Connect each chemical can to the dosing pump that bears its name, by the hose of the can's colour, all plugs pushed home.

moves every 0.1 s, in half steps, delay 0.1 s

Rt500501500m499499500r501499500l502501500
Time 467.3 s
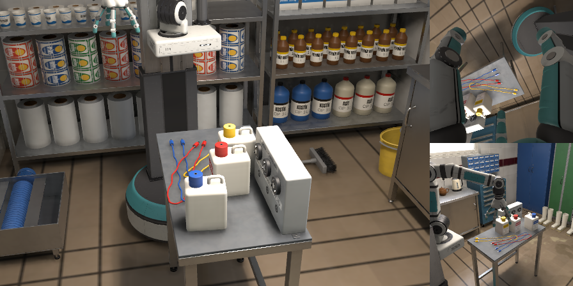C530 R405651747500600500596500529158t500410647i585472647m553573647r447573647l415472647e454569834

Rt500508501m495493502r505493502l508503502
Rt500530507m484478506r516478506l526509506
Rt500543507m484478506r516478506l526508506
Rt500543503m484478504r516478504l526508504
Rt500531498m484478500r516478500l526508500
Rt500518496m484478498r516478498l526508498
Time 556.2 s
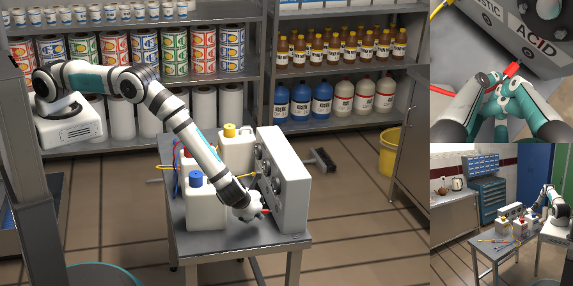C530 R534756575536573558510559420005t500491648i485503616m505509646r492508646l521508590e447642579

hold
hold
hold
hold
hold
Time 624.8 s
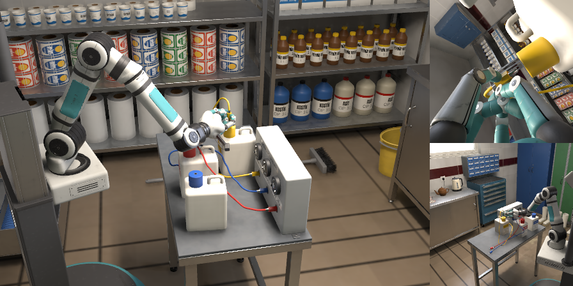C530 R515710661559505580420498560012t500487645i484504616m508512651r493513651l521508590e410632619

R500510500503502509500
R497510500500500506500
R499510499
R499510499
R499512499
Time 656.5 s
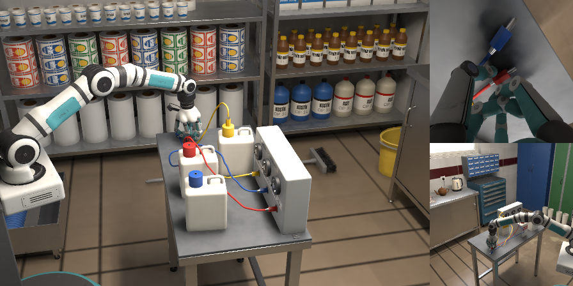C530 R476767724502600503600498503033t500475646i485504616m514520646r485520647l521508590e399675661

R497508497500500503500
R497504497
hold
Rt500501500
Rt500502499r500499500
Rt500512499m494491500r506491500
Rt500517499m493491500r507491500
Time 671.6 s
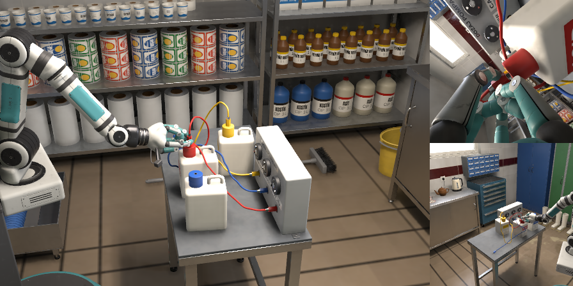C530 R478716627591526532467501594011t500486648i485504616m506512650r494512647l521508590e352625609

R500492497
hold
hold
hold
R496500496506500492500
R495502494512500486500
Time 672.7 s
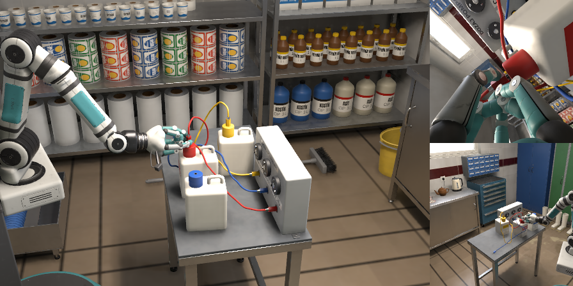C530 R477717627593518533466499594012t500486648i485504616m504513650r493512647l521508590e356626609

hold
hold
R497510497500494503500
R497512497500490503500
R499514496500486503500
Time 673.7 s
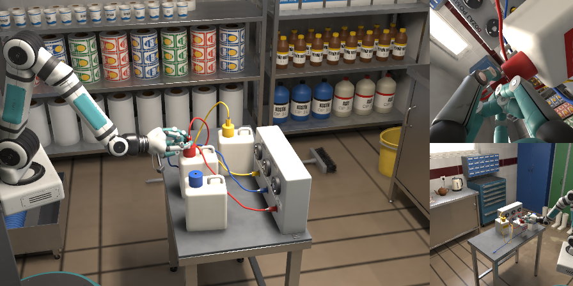C530 R477718627592516536464499593012t500486648i485504616m503512649r491512647l521508590e359626608

hold
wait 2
R496514501
hold
R496512504
hold
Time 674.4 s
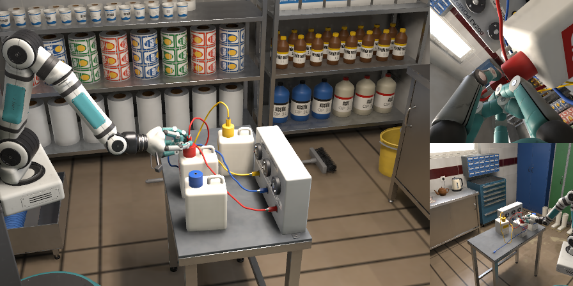C530 R477718627593517533467499594012t500486648i485504616m502512649r491512647l521508590e358626609

R496514504
hold
hold
hold
R497508500
R499502499
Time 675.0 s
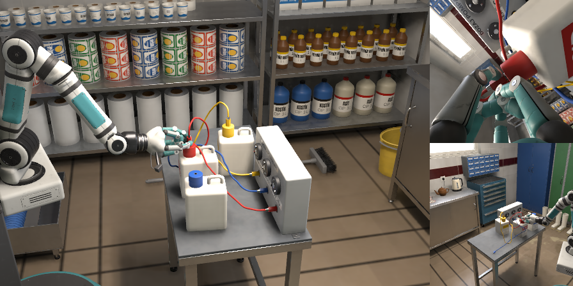C530 R477718627593517533467499594011t500485648i485504616m503512649r491511647l521508590e358626609

R500498500
R499494499
hold
R499496499
hold
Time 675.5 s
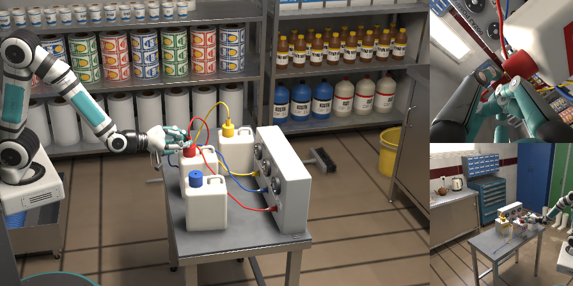C530 R477717627593518533467499594011t500486648i485504616m504512650r493512647l521508590e356626609

hold
hold
hold
R499500499
hold
hold
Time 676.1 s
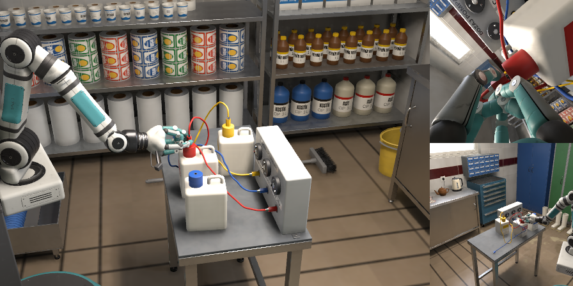C530 R477717627593518533467499594012t500486648i485504616m505512650r493512647l521508590e356626609

Rt500484499m507509501r493509500
Rt500480501m509508501
Rt500479501m510507501r492508500
Rt500485499m509508500r492509500
Rt500498498m509507499r497503500
Rt500504499m509507499r500501500
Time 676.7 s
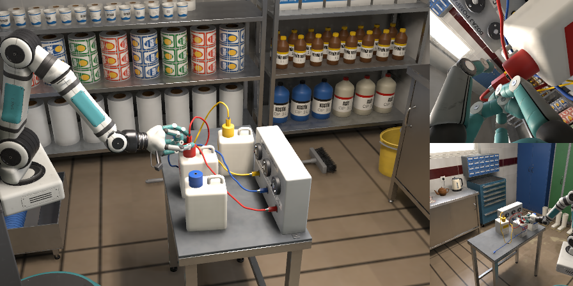C530 R477717627593518533467499594041t500464647i485504616m511519649r484522646l521508590e356626609

Rm510507501
Rt500504501m508504503
Rt500502500m504498503
Rm498489501r501499501
R499502499m497488501
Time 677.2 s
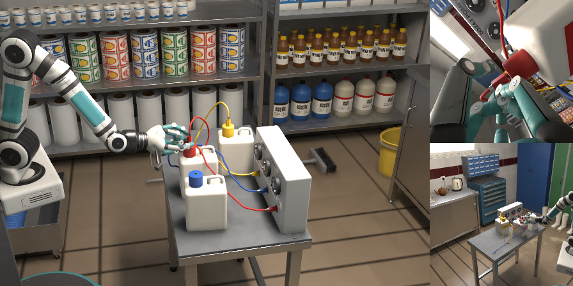C530 R477717627593518533467499594042t500469647i485504616m516526650r485522646l521508590e356626609

Rm498488500
R500498497m496486497
R503488500500506500500m498488496
R504478502500510500500m500493495
R503480503500508500500m504505499
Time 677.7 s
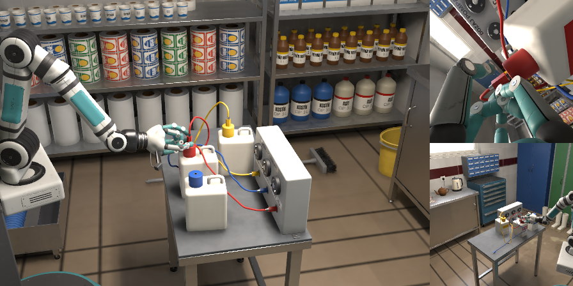C530 R478716627593519531469498595032t500470647i485504616m511512650r486521647l521508590e354625610

Rm503512500
Rm500514499
Rt500501500m501509500
Rt500502500m502502499r499500499
Rt500503500m503498500
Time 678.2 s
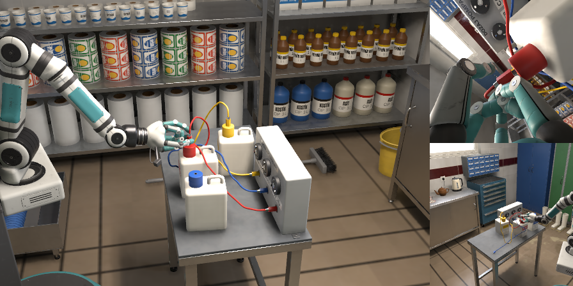C530 R478714627594519528472498596039t500471647i485504616m513524648r486521647l521508590e353625610

Rm502497499
R500500500r499501500
hold
hold
hold
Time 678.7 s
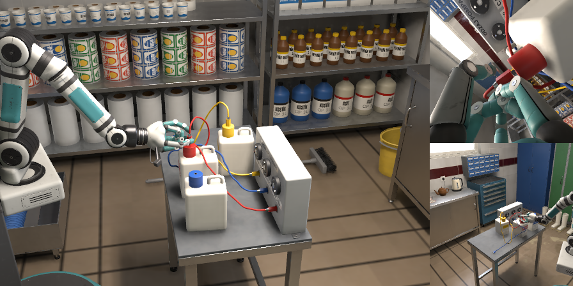C530 R478714628594519528472498596037t500473647i485504616m515521647r485521647l521508590e353625610

R499496499
R500494497
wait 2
R500498500
hold
Rt500511500m494492500r506492500
Rt500515500m493491500r509487496
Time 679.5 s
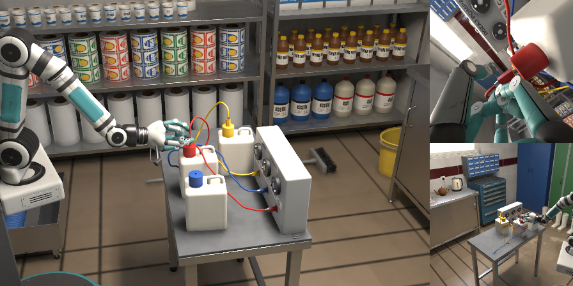C530 R478713628594519528472498596035t500475647i485504616m515520647r485521647l521508590e352625610

Rm493491500r510486495
Rm493490498r511485492
Rt500505499m492489497r510486492
Rt500508496m493489497r510485491
Rt500513492m493488496r511485489
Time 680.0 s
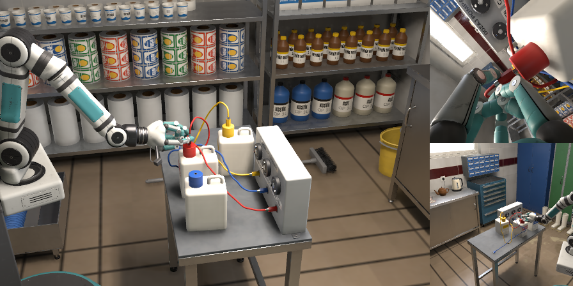C530 R478713628594519528471498596010t500483650i485504616m507511648r494507644l521508590e352625610

Rt500518489m492486494r512485487
Rt500519488
Rt500521488
hold
hold
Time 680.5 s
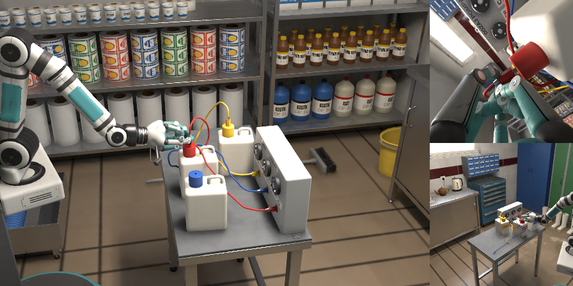C530 R478713628594519528471498596008t500483649i485504616m506509650r494506643l521508590e352625610

R496502498499496490500
R492506500498494483500
R493510498499496487500
R496514498
R499518499
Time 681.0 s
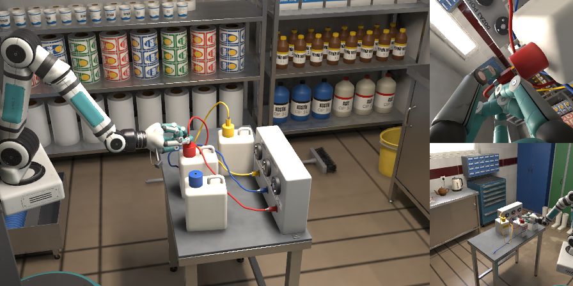C530 R477714628595510531469502595008t500483649i485504616m505509649r493505643l521508590e357626609

R499520499
R497522500
R497524500
hold
Rt500509494
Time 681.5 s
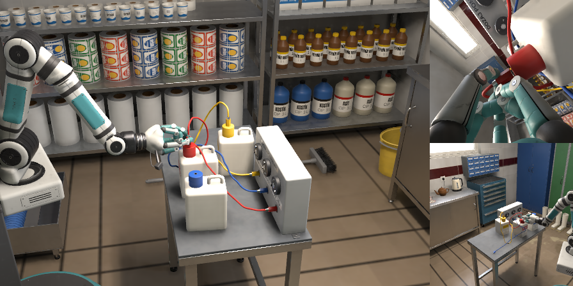C530 R477715628595509531469502595009t500483650i485504616m503509649r491505644l521508590e359626609

R500518500500498506500t500508494
R500518500t500509494
Rt500514491
Rt500520489
R499516499t500526485
R499520499
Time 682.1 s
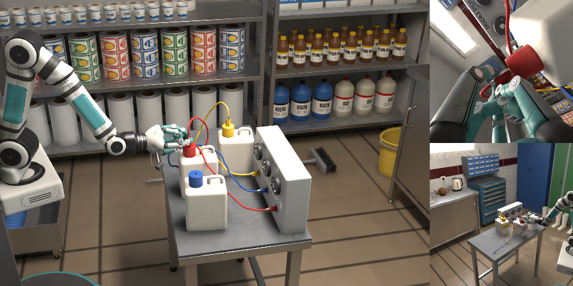C530 R477715628594510532468502595009t500481649i485504616m501507648r489503643l521508590e359626609

R499522499
R497524500t500513492
R497526500t500514492
hold
hold
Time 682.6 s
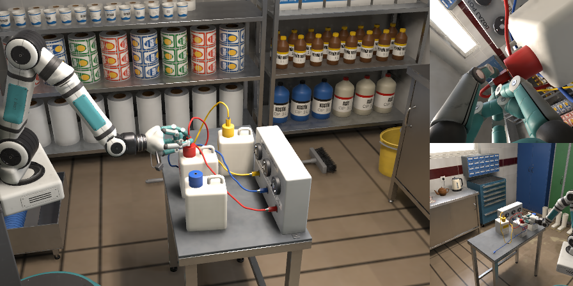C530 R477716628594509532468503595011t500480649i485504616m500507647r487503643l521508590e360627609

Rt500515492
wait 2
R497520500500494506500
R497520500500486506500
R501518499500480506500
R504514496501480504500
R502514493501480504500
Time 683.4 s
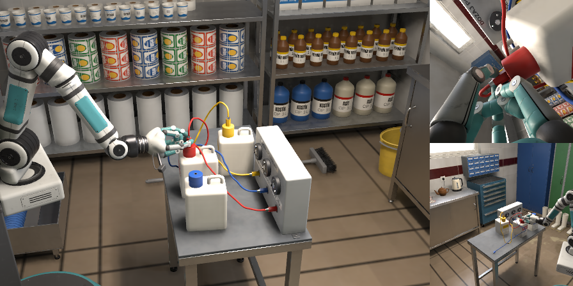C530 R477717628591510541458503591010t500480649i485504616m501507647r488503643l521508590e362627608

R500514492500482503500
R499514493500488503500
R496514496500498503500
R494514503501510504500
R494514505501518504500
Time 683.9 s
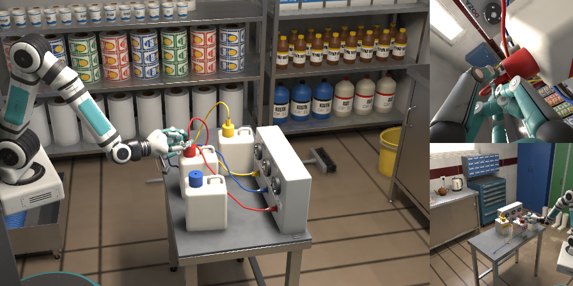C530 R477717628587510549451503587011t500481649i485504616m501508648r487504644l521508590e364628605

R497514506500520503500
R499516501498518504500
hold
R499514499501504504500
hold
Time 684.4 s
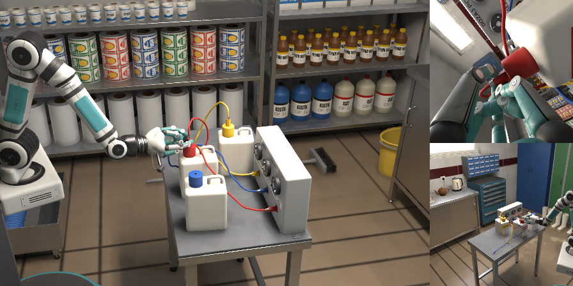C530 R477717628592510537463502593010t500480649i485504616m501507647r488503643l521508590e362627608

hold
R500508497
R500502497
R500498497
R499494499
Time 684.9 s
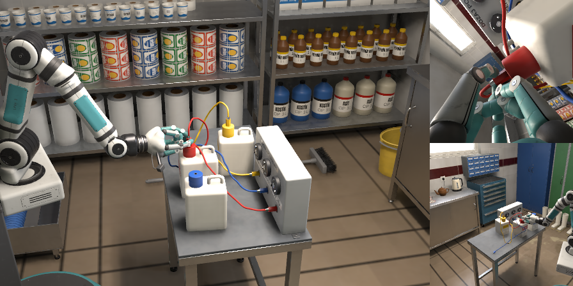C530 R477716628592511537463502593009t500480649i485504616m502506648r489503643l521508590e360627609

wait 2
R499498496
hold
Rt500499499m504505500r501501498
Rt500480501m507509502r493509501
Rt500490499m507509501r493508500
